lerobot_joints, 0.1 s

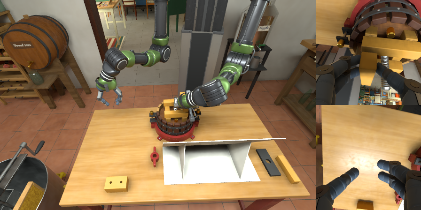R joints 20 -4 117 -24 -82 -144, 440 -400 201, 0 0 -100, -51 86 0, 32, tips 0 -25 146, 12 24 146, -12 24 147. L joints -21 12 92 50 -99 150, 397 -35 199, -57 -11 -82, 25 -97 -5, 20, tips 0 18 144, 12 -19 147, -12 -19 146. Torso joints 716. Base. Camera 959 -18 730, -70 -19 -68, -23 97 -3
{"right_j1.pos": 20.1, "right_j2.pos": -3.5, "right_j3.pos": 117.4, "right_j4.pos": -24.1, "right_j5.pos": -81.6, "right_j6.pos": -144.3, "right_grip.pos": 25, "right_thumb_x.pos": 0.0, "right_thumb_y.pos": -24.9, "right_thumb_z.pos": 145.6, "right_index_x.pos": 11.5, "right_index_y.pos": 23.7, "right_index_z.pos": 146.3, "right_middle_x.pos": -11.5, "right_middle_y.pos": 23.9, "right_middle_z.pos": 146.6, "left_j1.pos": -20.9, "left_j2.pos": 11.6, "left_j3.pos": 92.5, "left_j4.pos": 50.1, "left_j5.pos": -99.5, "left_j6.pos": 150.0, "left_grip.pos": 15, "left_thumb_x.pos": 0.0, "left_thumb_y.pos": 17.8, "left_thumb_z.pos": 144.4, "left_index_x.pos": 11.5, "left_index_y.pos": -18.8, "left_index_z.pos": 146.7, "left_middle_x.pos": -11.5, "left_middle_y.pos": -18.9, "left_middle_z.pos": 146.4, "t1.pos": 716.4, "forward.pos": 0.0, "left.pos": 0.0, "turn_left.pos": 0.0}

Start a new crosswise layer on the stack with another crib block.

{"right_j1.pos": 20.1, "right_j2.pos": -3.5, "right_j3.pos": 117.4, "right_j4.pos": -24.1, "right_j5.pos": -81.6, "right_j6.pos": -144.3, "right_grip.pos": 25, "right_thumb_x.pos": 0.0, "right_thumb_y.pos": -24.5, "right_thumb_z.pos": 145.4, "right_index_x.pos": 11.5, "right_index_y.pos": 23.7, "right_index_z.pos": 146.2, "right_middle_x.pos": -11.5, "right_middle_y.pos": 24.0, "right_middle_z.pos": 146.5, "left_j1.pos": -21.1, "left_j2.pos": 11.5, "left_j3.pos": 92.2, "left_j4.pos": 50.5, "left_j5.pos": -99.0, "left_j6.pos": 149.5, "left_grip.pos": 4, "left_thumb_x.pos": 0.0, "left_thumb_y.pos": -6.8, "left_thumb_z.pos": 132.8, "left_index_x.pos": 11.5, "left_index_y.pos": 4.6, "left_index_z.pos": 136.7, "left_middle_x.pos": -11.5, "left_middle_y.pos": 4.0, "left_middle_z.pos": 136.5, "t1.pos": 716.4, "forward.pos": 0.0, "left.pos": -0.3, "turn_left.pos": 0.0}
